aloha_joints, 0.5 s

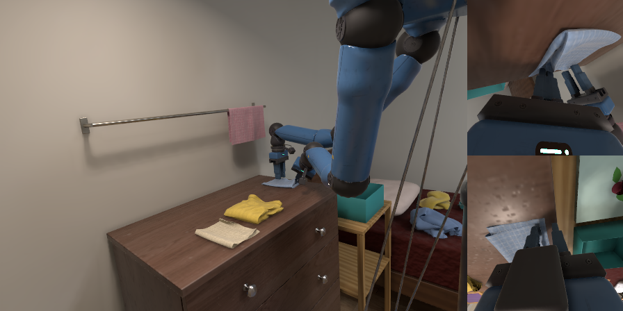R joints 1 34 66 0 -101 -1, 631 -224 209, -1 0 -100, 0 -100 0, 28. L joints -47 13 87 -10 -53 -29, 513 -198 216, 60 -43 -67, 80 33 50, 2. Torso joints 788. Base. Camera -109 801 558, 71 -69 -18, -71 -70 -10
[-0.815, 0.222, 1.525, -0.178, -0.928, -0.511, 0.02, 0.014, 0.594, 1.159, -0.001, -1.758, -0.018, 0.30, 0.788, 0.000, 0.000, 0.000]

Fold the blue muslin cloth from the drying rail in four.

[-0.815, 0.222, 1.524, -0.177, -0.928, -0.512, 0.00, 0.044, 0.595, 1.154, -0.002, -1.755, -0.047, 0.30, 0.788, 0.000, 0.000, 0.000]
